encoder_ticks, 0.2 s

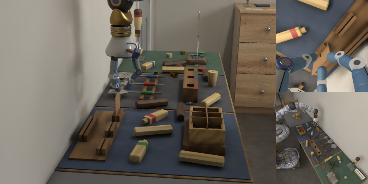R joints 3 56 -9 63 9 63 -19, 654 -81 124, 0 0 -100, 99 12 0, 22, tips 0 -19 147, 16 9 147, -17 10 147. Torso joints 576. Base. Camera 455 1135 512, 12 -94 -32, -99 -12 0
2083,2680,1943,2760,2147,2761,1828,22,0,-19,147,16,9,147,-17,10,147,576,0,0,2048

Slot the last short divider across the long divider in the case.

2088,2741,1931,2662,2161,2800,1891,22,0,-19,147,16,10,147,-17,9,147,576,0,0,2048
